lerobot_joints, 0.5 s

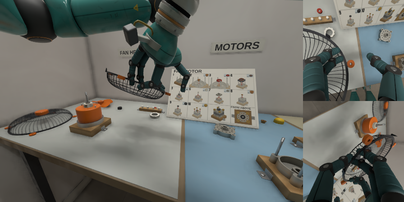R joints 89 18 -55 92 71 -70 14, 431 213 221, 17 60 -78, 21 75 62, 0, tips 0 -9 143, 12 15 150, -12 -1 143. L joints 85 56 -60 99 -106 83 -30, 563 157 193, 37 -7 -93, -2 -100 7, 61, tips 0 42 145, 12 -40 146, -12 -33 146. Torso joints 478. Base. Head 28 17. Camera 190 44 258, 84 45 -29, 47 -88 0
{"right_j1.pos": 89.0, "right_j2.pos": 17.6, "right_j3.pos": -55.5, "right_j4.pos": 91.9, "right_j5.pos": 70.7, "right_j6.pos": -69.7, "right_j7.pos": 14.2, "right_grip.pos": 0, "right_thumb_x.pos": 0.0, "right_thumb_y.pos": -9.2, "right_thumb_z.pos": 143.3, "right_index_x.pos": 11.5, "right_index_y.pos": 15.1, "right_index_z.pos": 149.6, "right_middle_x.pos": -11.5, "right_middle_y.pos": -1.3, "right_middle_z.pos": 142.5, "left_j1.pos": 85.2, "left_j2.pos": 56.3, "left_j3.pos": -60.2, "left_j4.pos": 98.6, "left_j5.pos": -106.0, "left_j6.pos": 82.8, "left_j7.pos": -30.1, "left_grip.pos": 48, "left_thumb_x.pos": 0.0, "left_thumb_y.pos": 41.6, "left_thumb_z.pos": 145.5, "left_index_x.pos": 11.5, "left_index_y.pos": -40.0, "left_index_z.pos": 146.5, "left_middle_x.pos": -11.5, "left_middle_y.pos": -32.6, "left_middle_z.pos": 146.1, "t1.pos": 478.0, "forward.pos": 0.0, "left.pos": 0.0, "turn_left.pos": 0.0, "pan.pos": 28.2, "tilt.pos": 16.9}

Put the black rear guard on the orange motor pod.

{"right_j1.pos": 88.4, "right_j2.pos": 17.8, "right_j3.pos": -55.2, "right_j4.pos": 92.2, "right_j5.pos": 71.0, "right_j6.pos": -68.4, "right_j7.pos": 11.3, "right_grip.pos": 0, "right_thumb_x.pos": 0.0, "right_thumb_y.pos": 26.6, "right_thumb_z.pos": 118.6, "right_index_x.pos": 11.5, "right_index_y.pos": -21.4, "right_index_z.pos": 128.1, "right_middle_x.pos": -11.5, "right_middle_y.pos": -21.3, "right_middle_z.pos": 127.8, "left_j1.pos": 86.0, "left_j2.pos": 59.5, "left_j3.pos": -58.3, "left_j4.pos": 98.2, "left_j5.pos": -102.6, "left_j6.pos": 83.8, "left_j7.pos": -33.3, "left_grip.pos": 59, "left_thumb_x.pos": 0.0, "left_thumb_y.pos": 47.4, "left_thumb_z.pos": 145.4, "left_index_x.pos": 11.5, "left_index_y.pos": -46.4, "left_index_z.pos": 146.4, "left_middle_x.pos": -11.5, "left_middle_y.pos": -42.3, "left_middle_z.pos": 146.3, "t1.pos": 478.1, "forward.pos": 0.0, "left.pos": 0.0, "turn_left.pos": 0.0, "pan.pos": 28.2, "tilt.pos": 16.9}
